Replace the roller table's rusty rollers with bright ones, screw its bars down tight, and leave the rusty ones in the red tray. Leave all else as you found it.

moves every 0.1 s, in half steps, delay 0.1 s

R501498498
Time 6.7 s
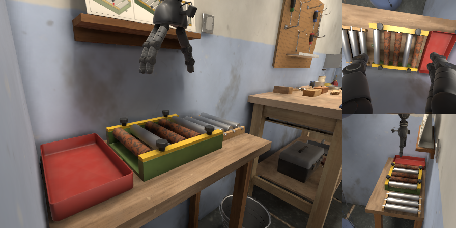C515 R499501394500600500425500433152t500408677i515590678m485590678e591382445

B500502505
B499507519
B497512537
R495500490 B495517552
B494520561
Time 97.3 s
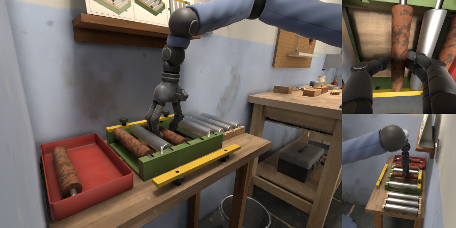C515 R495558403489599498422491438035t500471676i515528677m485528678e588435463

Rt500528489i500479493m500479493
hold
Rt500528489i500479493m500479493
hold
R501498496499500497500
R501492496497500497500
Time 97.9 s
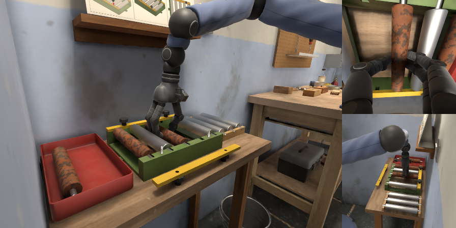C515 R495558403490599498422491438033t500472676i515527677m485527677e588435463

R501486496494500494500
R503480497492500493500
R501476496490500492500
R501474496489500490500
R502476494492500493500
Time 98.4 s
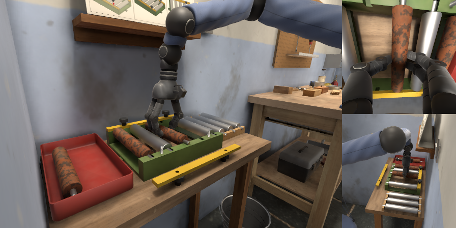C515 R495555403495600491421491439033t500472676i515527677m485527677e589435464

R505486491495500496500
R511488487
R515490482
R513478481e504488495
R510462482504500501500e507476492
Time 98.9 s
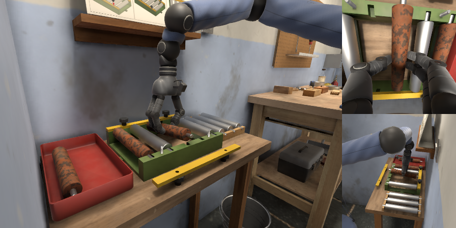C515 R497552400498599488421491439033t500472676i515527677m485527678e590434464

R489446475507500504500e491470476
R458444461509500505500e464466452
R428458444509500503500e433472429
R408476435508500501500e414486416
R402492433506500500500e408500410
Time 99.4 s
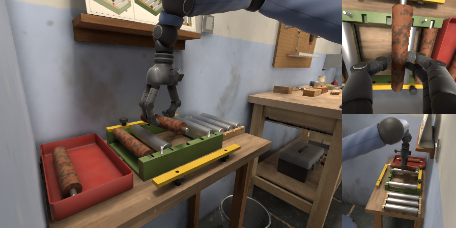C515 R487542391495600494421493439033t500472676i515527677m485527678e578427450

R402496433506500500500e409504406
R402494433506500500500e413506401
R403492431506500502500e417510396
R404496434506500502500e422516393
R409498438506500502500e428520395
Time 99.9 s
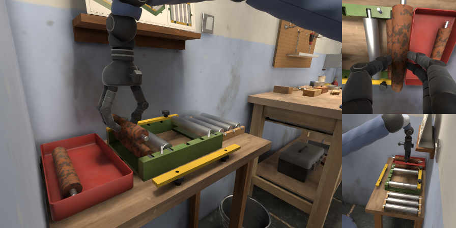C515 R460542374497600499421497439033t500472676i515528677m485527678e555428423

R423510453506500502500e440524410
R444528471506500502500e451532433
R466534488506500502500e467532461
R484528499e480526485
R495514503e492514497
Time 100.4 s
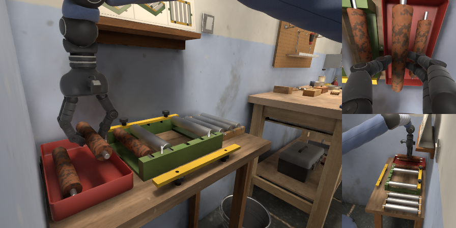C515 R444548366498600504421501438033t500472676i515528677m485527678e544434407

R502502501
hold
hold
R501498498
R500514500
